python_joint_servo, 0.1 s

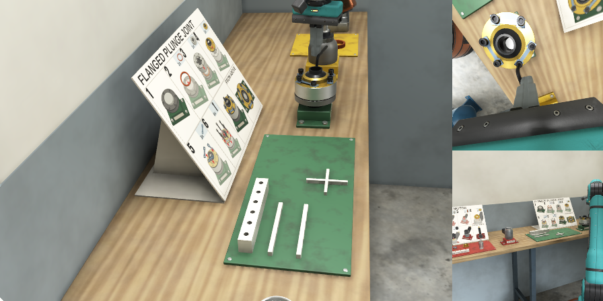R joints 47 19 77 2 83 61, 605 -578 946, 2 1 -100, 95 -32 2, 0. Camera 655 686 1427, 13 -85 -51, -99 -11 -8
arm.servo_j([0.827, 0.333, 1.343, 0.030, 1.454, 1.065])
arm.gripper.move(0.000)

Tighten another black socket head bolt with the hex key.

arm.servo_j([0.827, 0.336, 1.336, 0.006, 1.464, 1.069])
